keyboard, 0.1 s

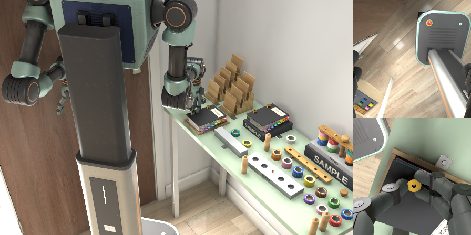R 60 1146 1647, 0 100 0, 51 0 86, 6, tips 0 -12 145, 12 11 146, -12 10 146. L -447 1067 1525, -1 100 0, 96 1 -27, 126, tips 0 75 145, 12 -74 147, -12 -74 147. Base. Camera 1206, -1 58 81, 100 2 0

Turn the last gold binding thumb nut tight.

R> e13 x6
